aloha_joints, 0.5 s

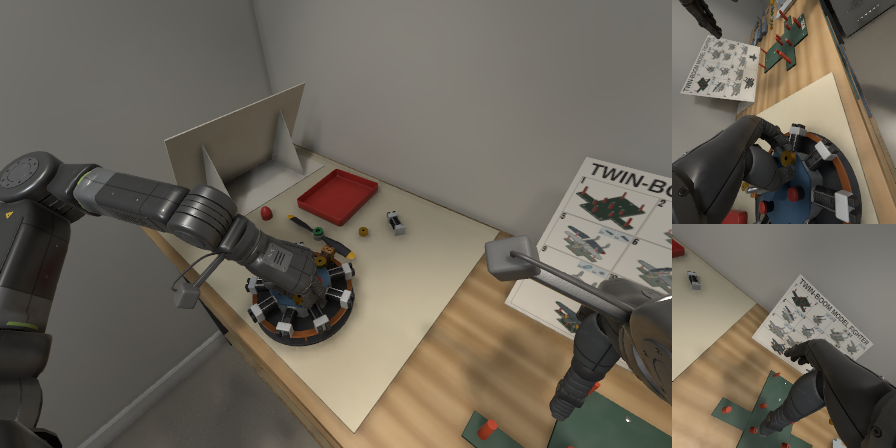R joints 114 50 -67 103 -103 98 -131, 527 -231 1075, 0 0 -100, 100 0 0, 96, tips 15 -12 123, 21 106 124, 4 106 125, -13 107 122, -28 104 102. L joints 127 54 -104 125 92 -55 4, 442 129 939, 18 14 -97, -43 90 5, 17, tips 14 -30 124, 24 -62 126, 6 -63 125, -10 -40 63, -21 -39 57. Torso joints 178. Base. Camera 282 -156 1398, 51 53 -68, 67 -74 -8
[2.220, 0.941, -1.810, 2.178, 1.614, -0.961, 0.076, 0.18, 0.014, -0.030, 0.124, 0.024, -0.062, 0.126, 0.006, -0.063, 0.125, -0.010, -0.040, 0.063, -0.021, -0.039, 0.057, 1.988, 0.865, -1.165, 1.791, -1.800, 1.717, -2.283, 1.00, 0.015, -0.012, 0.123, 0.021, 0.106, 0.124, 0.004, 0.106, 0.125, -0.013, 0.107, 0.122, -0.028, 0.104, 0.102, 0.178, 0.000, 0.000, 0.000]

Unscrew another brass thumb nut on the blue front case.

[2.252, 0.672, -1.808, 2.251, 1.259, -1.470, 1.327, 0.03, 0.017, -0.041, 0.121, 0.023, -0.057, 0.123, 0.006, -0.056, 0.123, -0.010, -0.040, 0.058, -0.020, -0.039, 0.054, 1.985, 0.864, -1.166, 1.790, -1.802, 1.714, -2.284, 1.00, 0.015, -0.012, 0.123, 0.021, 0.106, 0.124, 0.004, 0.106, 0.125, -0.013, 0.107, 0.122, -0.028, 0.104, 0.102, 0.179, 0.000, 0.000, 0.000]
